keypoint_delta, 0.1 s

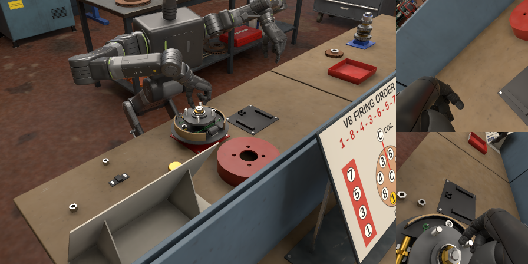R -14 667 1118, 0 100 0, 88 0 47, 19, tips 15 23 124, 15 71 125, 7 44 74, -10 40 66, -21 39 60. L 291 596 1362, 0 100 0, -57 0 82, 31, tips 15 -15 125, 15 -78 125, 6 -43 74, -10 -40 66, -22 -39 60. Base. Camera 1639, -1 58 81, 100 3 0

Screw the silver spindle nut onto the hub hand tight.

R500501500499501500500501499t500500500i500500500m500500500r500500499l500500500 L500500500503500495498500503t500500500i500500500m500500499r500499500l500500500 B500500500
